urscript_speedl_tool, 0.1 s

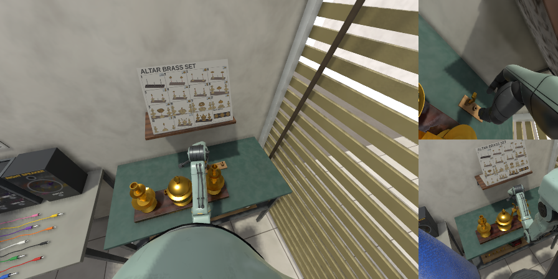R -41 714 522, 25 96 9, -25 -3 97, 26, tips 19 25 149, 20 87 150, 8 52 89, -13 48 79. Base. Head -12 46. Camera 936, 0 72 69, 100 0 0

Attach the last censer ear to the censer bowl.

speedl(in_tool([-0.012, 0.120, 0.183, 0.02, -0.38, -0.05]), a=5)
rq_move(198)
set_thumb([0.000, 0.000, 0.000])
set_index([0.000, 0.000, 0.000])
set_middle([0.000, 0.000, 0.000])
set_ring([0.000, 0.000, 0.000])
set_base([0.000, 0.000, 0.00])
set_head([0.00, 0.00])
